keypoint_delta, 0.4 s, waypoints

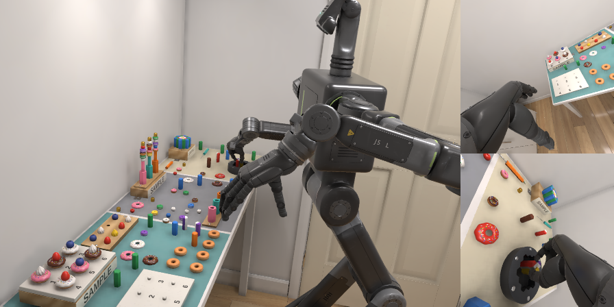R 81 649 1753, 27 91 31, -74 -2 67, 10, tips 15 30 124, 16 64 125, 7 45 63, -10 42 56, -22 41 51. L 76 390 764, 0 100 0, 100 0 8, 96, tips 15 12 123, 21 -106 124, 4 -106 125, -13 -107 122, -28 -104 102. Base. Camera 1503, 2 33 94, 100 -7 0

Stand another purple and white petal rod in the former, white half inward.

R499482499504500497497500503t500499500i500501500m499499509r500498506l500498507 L500500500 B500500500
